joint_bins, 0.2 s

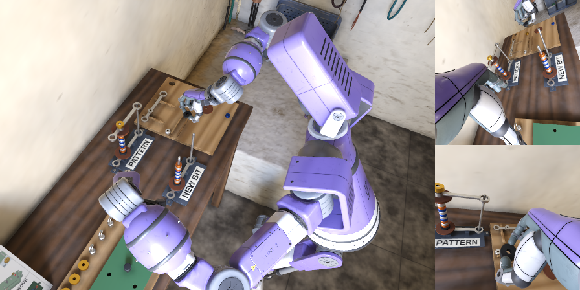R joints 124 36 -105 124 55 -87 128, 486 -74 195, 14 22 -97, 86 -52 0, 12, tips 18 27 107, 17 65 108, 6 43 68, -10 41 60. L joints 84 68 -39 92 105 -87 -40, 479 326 267, 0 0 -100, -47 88 0, 96, tips 15 12 123, 21 -106 124, 4 -106 125, -13 -107 122. Torso joints 467. Base. Camera 214 745 1156, 11 -61 -78, -93 -34 13

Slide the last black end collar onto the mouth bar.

130 117 135 129 132 135 113 24 128 128 128 128 128 128 128 128 128 128 128 128 128 128 128 128 128 128 128 255 128 128 128 128 128 128 128 128 128 128 128 128 128 128 128 128
